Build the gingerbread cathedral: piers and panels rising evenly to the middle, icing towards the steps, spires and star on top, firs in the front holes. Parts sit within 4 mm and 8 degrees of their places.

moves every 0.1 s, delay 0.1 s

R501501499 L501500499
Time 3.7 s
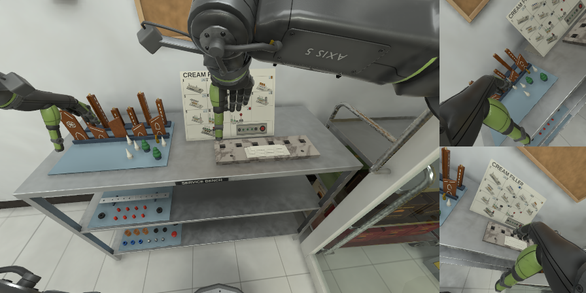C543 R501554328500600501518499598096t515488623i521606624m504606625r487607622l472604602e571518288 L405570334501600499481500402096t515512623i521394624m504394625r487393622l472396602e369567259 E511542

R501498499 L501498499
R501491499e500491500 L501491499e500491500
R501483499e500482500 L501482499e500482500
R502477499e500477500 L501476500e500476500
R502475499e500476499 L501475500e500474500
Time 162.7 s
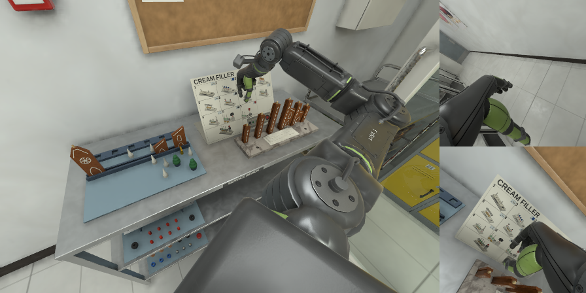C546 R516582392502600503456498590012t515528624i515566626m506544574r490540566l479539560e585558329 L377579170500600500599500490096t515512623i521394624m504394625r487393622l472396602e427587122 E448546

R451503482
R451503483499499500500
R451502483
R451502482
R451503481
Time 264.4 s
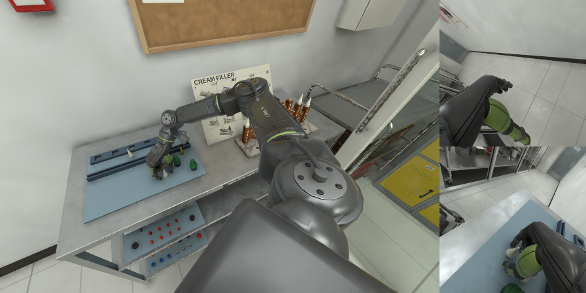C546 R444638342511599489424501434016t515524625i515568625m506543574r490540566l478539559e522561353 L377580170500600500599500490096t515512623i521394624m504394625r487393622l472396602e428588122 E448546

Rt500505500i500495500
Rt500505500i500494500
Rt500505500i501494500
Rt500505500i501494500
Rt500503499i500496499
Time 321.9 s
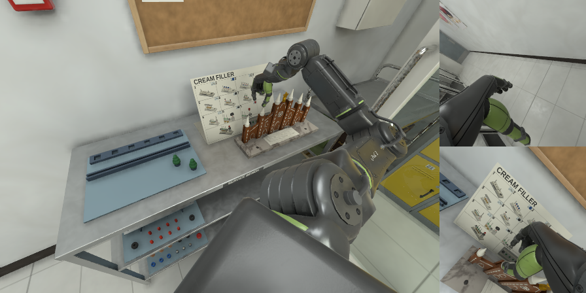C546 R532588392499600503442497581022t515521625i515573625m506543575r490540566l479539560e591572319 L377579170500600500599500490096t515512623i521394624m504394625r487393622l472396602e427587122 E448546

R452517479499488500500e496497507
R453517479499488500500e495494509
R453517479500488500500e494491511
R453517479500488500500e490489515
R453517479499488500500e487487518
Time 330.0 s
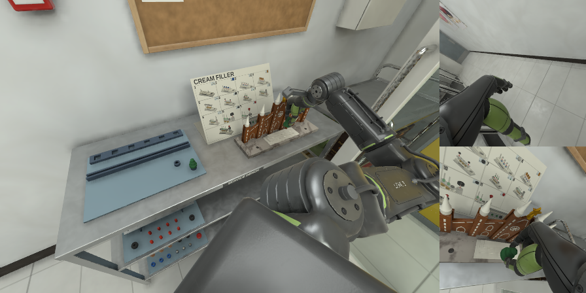C546 R575606389500600500502500600009t514531624i515565625m506545562r490543556l478542551e600579297 L377579170500600500599500490096t515512623i521394624m504394625r487393622l472396602e427587123 E448546

R545507528501515499500e497495514
R543507531501514499500e495494519
R541509533500512500500e492494524
R539512534501510500500
R534518531501507499500
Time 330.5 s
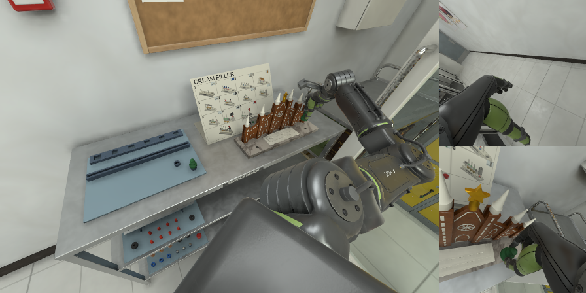C546 R599610405499600500526501597009t514531624i515565626m506545562r490543556l478542551e597576308 L377579170500600500599500490096t515512623i521394624m504394625r487393622l472396602e427587122 E448546

R528526525501505499500t502510498i502490498
R518527517
R508523509501501499500
R502516504
hold
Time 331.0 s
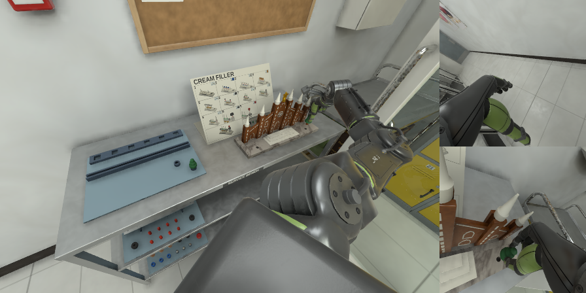C546 R608622413500600500530500595009t515531625i516565626m506545563r490543556l478542551e593575315 L377579170500600500599500490096t515512623i521394624m504394625r487393622l472396602e427587122 E448546

R499502500
hold
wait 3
R498501500
hold
hold
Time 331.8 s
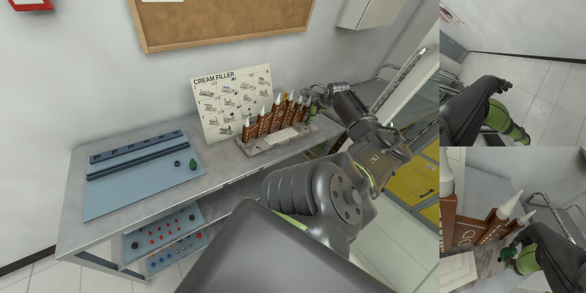C546 R607623413500600500530500595009t515531625i516565626m506545563r490543556l478542551e593576315 L377579170500600500599500490096t515512623i521394624m504394625r487393622l472396602e427587122 E448546

hold
R499503498
R498506496
R498508497501500499500
R499507498
hold
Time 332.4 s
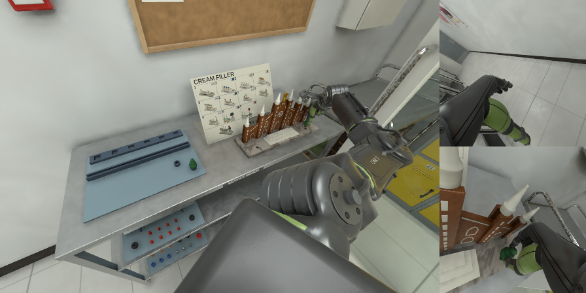C546 R607625412501600501530499595009t515531625i516565626m506545563r490543556l478542551e593577313 L377579170500600500599500490096t515512623i521394624m504394625r487393622l472396602e427587122 E448546

R499502500
hold
hold
R500501499
R501501498501499499500
hold
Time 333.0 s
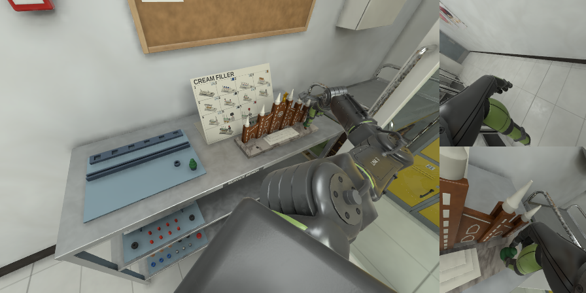C546 R607626412501600501530498595009t515531625i516565626m506545563r490543556l478542551e594577312 L377579170500600500599500490096t515512623i521394624m504394625r487393622l472396602e427587122 E448546

R500501499
hold
hold
Rt503509497i501490497
R500502500
R501505501
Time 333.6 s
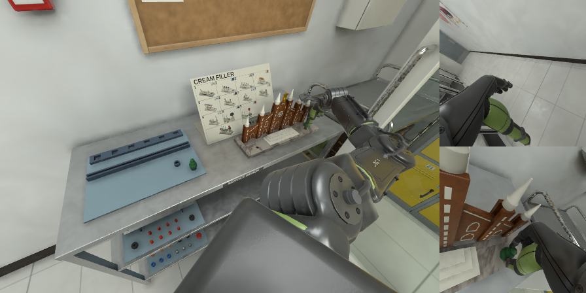C546 R608626412501600502529498596009t516530625i516565626m506545563r490543556l478542551e594578312 L377579170500600500599500490096t515512623i521394624m504394625r487393622l472396602e427587122 E448546

R502507501
R501507501
R499506500t500510498
R499506500
R499506500
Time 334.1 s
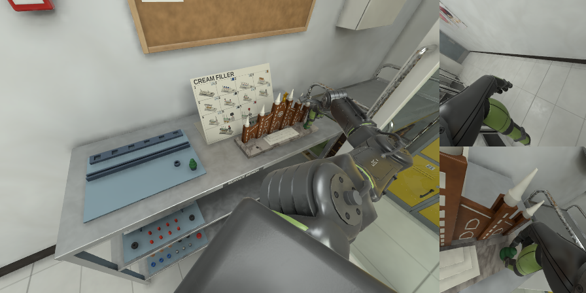C546 R608629412501600502529498596010t516530625i515564626m506545563r490543556l478542551e593578312 L377579170500600500599500490096t515512623i521394624m504394625r487393622l472396602e427587122 E448546

R499504500
hold
hold
R500502500
Rt500507498i500493498
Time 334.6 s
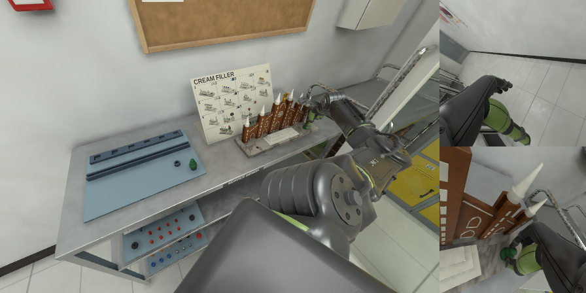C546 R608630412501600502529498596010t516530625i515564626m506545563r490543556l478542551e593578313 L377579170500600500599500490096t515512623i521394624m504394625r487393622l472396602e427587122 E448546

Rt500502499i500498499
Rt500499500i500501500
Rt500497500i500503500
Rt500495500i500505500
Rt500490500i500509500m500499505r500500503l501498502
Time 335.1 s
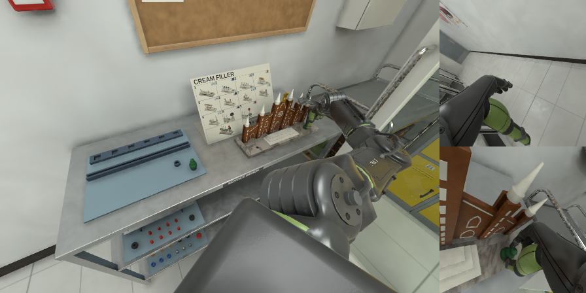C546 R608630412501600502529498596013t515528625i515567625m506545563r490543556l478542551e593578313 L377579170500600500599500490096t515512623i521394624m504394625r487393622l472396602e427587122 E448546

Rt500493500i500506500m500498507r500499504l500499503
Rm500498507r500498507l500498506
Rm500500506r500499504l500500504
Ri500499500m500500504r499501503l500500502
Rm500500503r500500502l500500502
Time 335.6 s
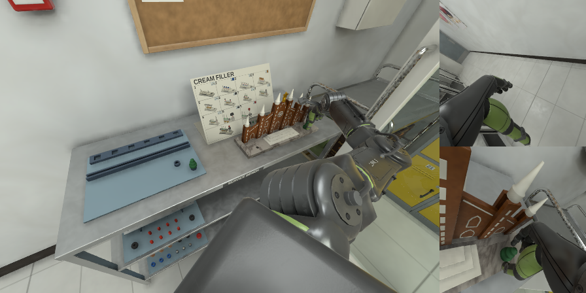C546 R608630412501600502529498596023t515520625i515574625m506543572r490541563l478540557e593579313 L377579170500600500599500490096t515512623i521394624m504394625r487393622l472396602e427587122 E448546

Rr500500502
hold
Rr500499501l501500501
Rr500499501
R499499500r500499501
R499491499l500499501
R497482498e502498498
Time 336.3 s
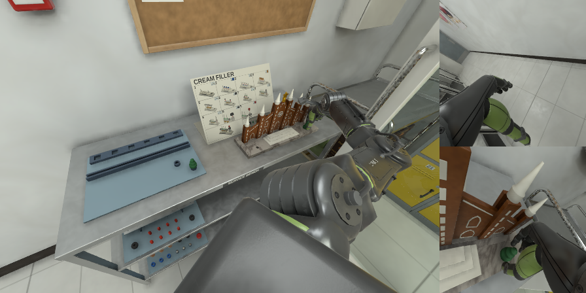C546 R608629412501600502529498596023t515520625i515573625m507543574r490540566l479540559e593578312 L377579170500600500599500490096t515512623i521394624m504394625r487393622l472396602e427587122 E448546

R489475493500499500500e505498492
R480472487500497500500e508499486
R470476478499493500500
R461483473499490501500
R458490471500486501500
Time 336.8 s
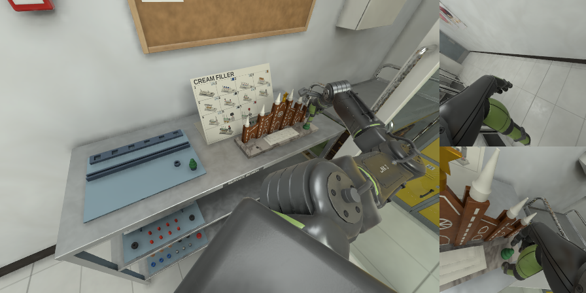C546 R598616405501600502523498597023t515520625i515573625m507543574r490540566l478539560e598578304 L377579170500600500599500490096t515512623i521394624m504394625r487393622l472396602e427587122 E448546

R457495471500483501500
R458498471499482501500e505505480
R459499472499481501500e503507483
R460500473499481500500e502506486
R460500473499480500500e502503488
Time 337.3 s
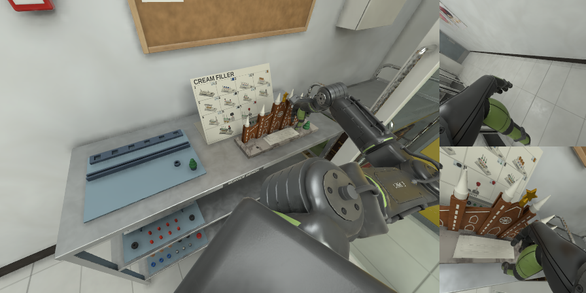C546 R576613389501600502491498600023t515520625i515573625m507543574r490540566l478539560e601581293 L377579170500600500599500490096t515512623i521394624m504394625r487393622l472396602e427587122 E448546

R460499475499480501500e501502491
R460499476499481501500e501501493
R458499477500481501500e500500497
R458500478499481501500
R458500479499481500500e499499506
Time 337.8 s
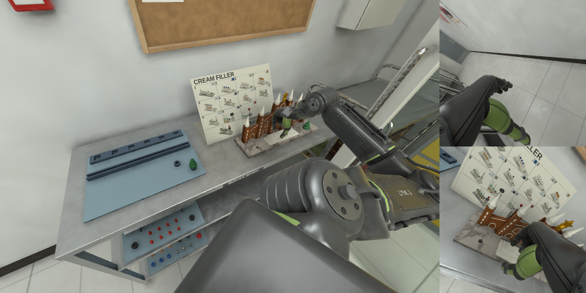C546 R554612375500600502456498590023t515520625i515573625m507543574r490540566l478539560e601581290 L377579170500600500599500490096t515512623i521394624m504394625r487393622l472396602e427587122 E448546

R457499481500481500500e498500510
R456499483500482501500e497498514
R456499484499482501500e496496519
R455499485499481500500e495495523
R455499487500481500500e492493528
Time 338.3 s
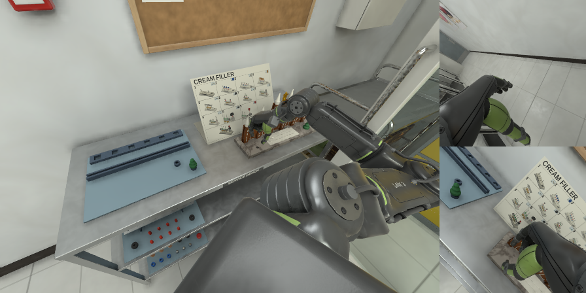C546 R530611365500600501428499569023t515520625i515573625m507543574r490540566l478539560e600579299 L377579170500600500599500490096t515512623i521394624m504394625r487393622l472396602e427587123 E448546

R454499489500482500500e491491531
R454499490500482500500e488490534
R454499491500481500500e485486537
R454499491499481500500e483483538
R453500490499482500500e479480539
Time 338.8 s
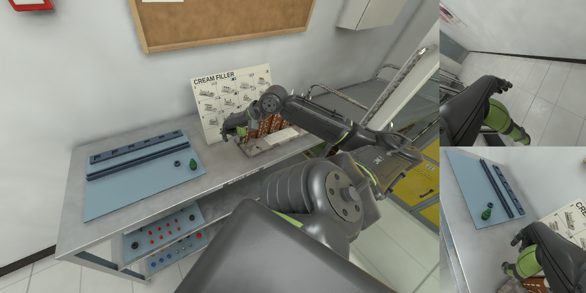C546 R505610359500600501408500539023t515520625i515573625m507543574r490540566l478539560e592572318 L377579170500600500599500490096t515512623i521394624m504394625r487393622l472396602e427587122 E448546

R452501490500483500500e473478540
R450504490500484500500e469473540
R450508490500487501500e465468538
R457516491500491501500
R466523492500494500500
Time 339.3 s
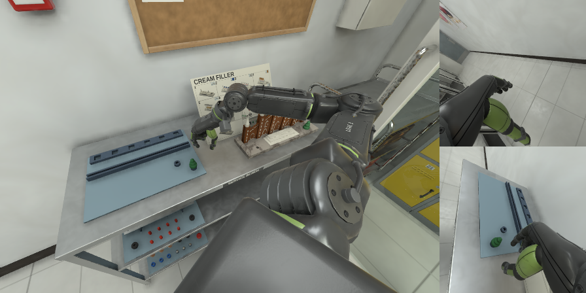C546 R479612353500600500401500511023t515520625i515573625m507543574r490540566l478539560e574557339 L377580170500600500599500490096t515512623i521394624m504394625r487393622l472396602e427587122 E448546

R479523495
R491520498
R498511500500500501500
hold
R501501500
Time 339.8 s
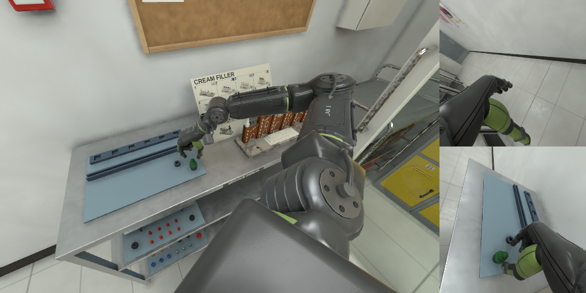C546 R471620351501600500400501507023t515520625i515573625m507543574r490540566l478539560e567554343 L377580170500600500599500490096t515512623i521394624m504394625r487393622l472396602e427587122 E448546

hold
hold
R500501500
hold
hold
R501501501
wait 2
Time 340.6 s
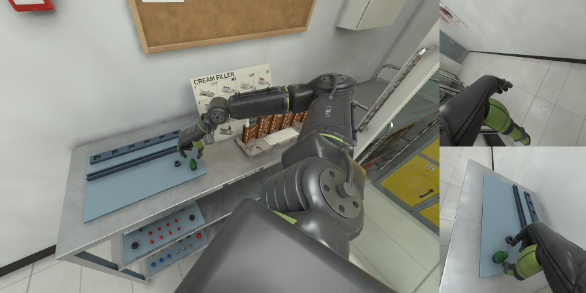C546 R471620351500600500400500507023t515520625i515573625m507543574r490540566l478539560e568554343 L377580170500600500599500490096t515512623i521394624m504394625r487393622l472396602e427587122 E448546

hold
R499508500
R499515500e496503503
R499519500e496504503
R499519500e496505502 Le499500500
R500516500
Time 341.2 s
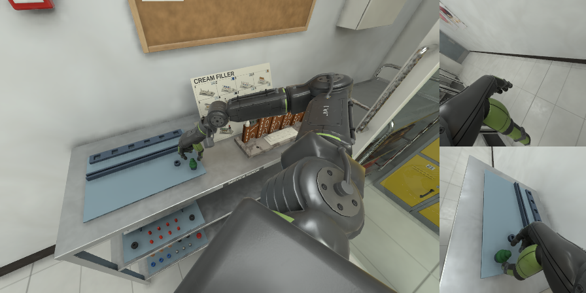C546 R471625352500600500400500507023t515520625i515573625m507543574r490540566l478539560e566555344 L377579170500600500599500490096t515512623i521394624m504394625r487393622l472396602e427586122 E448546

R501513500
R500507500501501501500
R500503500
R500501500500500500500
hold
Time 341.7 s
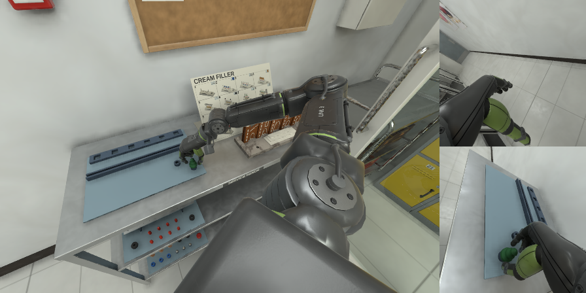C546 R471630352500600501400500508023t515520625i515573625m507543574r490540566l478539560e565555344 L377579170500600500599500490096t515512623i521394624m504394625r487393622l472396602e427587122 E448546

hold
Rt500506500i500495500
hold
Rt500506500i500495500
Rt500505500i500494500
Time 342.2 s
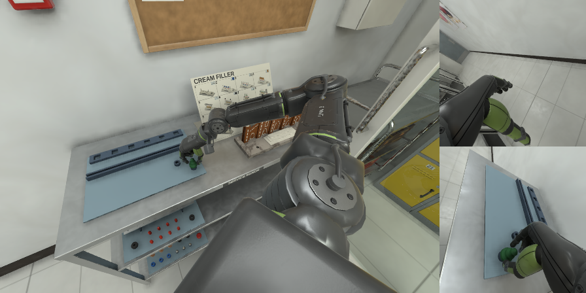C546 R471630352500600501400500507015t516526625i515569626m507543574r490540566l478539560e565555344 L377579170500600500599500490096t515512623i521394624m504394625r487393622l472396602e427587122 E448546

Rt499505500
Rt499505500i500494500
Rt500501499i500498499
Rt501505498i501494498m500500499r500500499l501500499
Rt501509497i501491497m500500497r500500497l501500497
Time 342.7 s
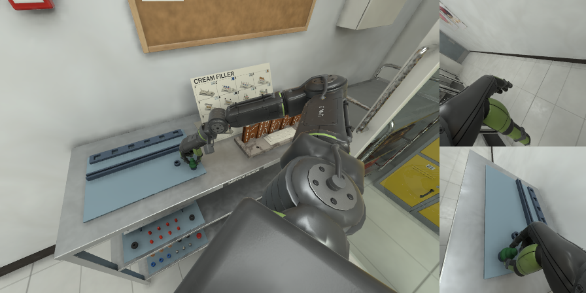C546 R471630352500600501400500507010t515529624i515564625m507543574r490540566l479539560e565555344 L377579170500600500599500490096t515512623i521394624m504394625r487393622l472396602e427587122 E448546

hold
Rm500500497r500500497l501500497
Rm500500497r500500497l501501497
Rm500500497r500500497
hold
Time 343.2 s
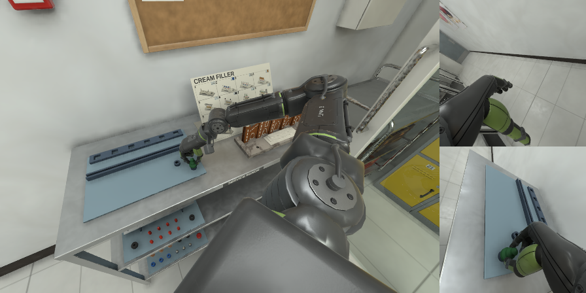C546 R471630352500600501400500507009t515530624i515564625m507543568r490540560l479540555e565555344 L377579170500600500599500490096t515512623i521394624m504394625r487393622l472396602e427587122 E448546

Rm500500497r500500497l500500498
R500499500
R500492500m500500497r500501498l500500498
R501484500
R508480501500501500500m500501498r499501499l500501499
R516480501500503500500
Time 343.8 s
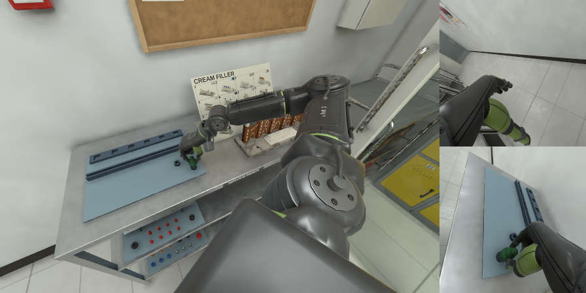C546 R471625352500600501400500508009t515530624i515564625m507544565r491541558l479540552e568555342 L377579170500600500599500490096t515512623i521394624m504394625r487393622l472396602e427587122 E448546

R530485503500507500500m500501498r500501499l500501499
R541491504499511500500
R545496504499515500500
R542499504500517500500t501508498r499501499l500501500
R541501505500518499500
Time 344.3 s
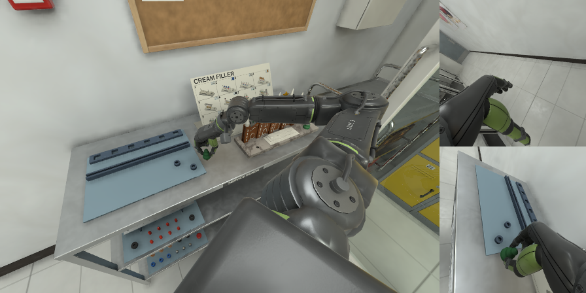C546 R490618354499600500404499527010t515530624i515564625m507545562r490541557l478541551e587562326 L377579170500600500599500490096t515512623i521394624m504394625r487393622l472396602e427587122 E448546

R540500505500518499500
R541500506500518500500
R540500507500518500500
R540500508500518499500e516507465
R539500510500518499500e514506467
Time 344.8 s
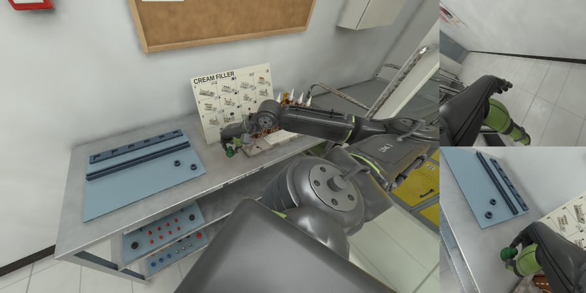C546 R512618357500600501419499558010t515530624i515564625m507545562r490542556l478542551e600566306 L377579170500600500599500490096t515512623i521394624m504394625r487393622l472396602e427587122 E448546

R538500514500518500500e510505472
R537501517500518500500e507503478
R534500523500517500500e503503488
R531501529500517499500e500502498
R525503533500514499500e498503506
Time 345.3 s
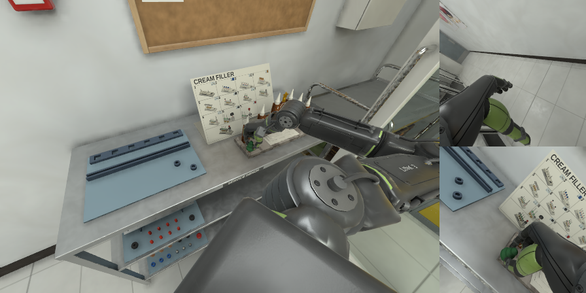C546 R533618367500600501442499582010t515530624i515564625m507545562r490542556l478542551e603568297 L377579170500600500599500490096t515512623i521394624m504394625r487393622l472396602e427587123 E448546

R520507533500510500500
R513511524500506500500
R507513513
R502509505
hold
